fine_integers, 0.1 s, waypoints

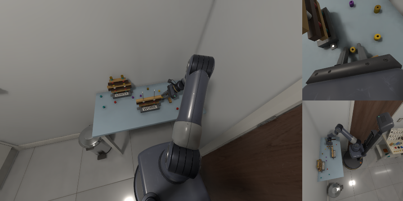R 546 -101 17, 13 70 -71, 98 -18 1, 29. Base. Head -14 53. Camera 14 134 720, 59 -15 -79, -25 -97 0
54561,-10088,1690,-19349,-16198,-8104,2934,0,0,0,-2486,9179

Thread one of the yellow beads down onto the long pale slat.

54582,-10103,1677,-19344,-16222,-7999,0,45,-31,6,-2375,9163
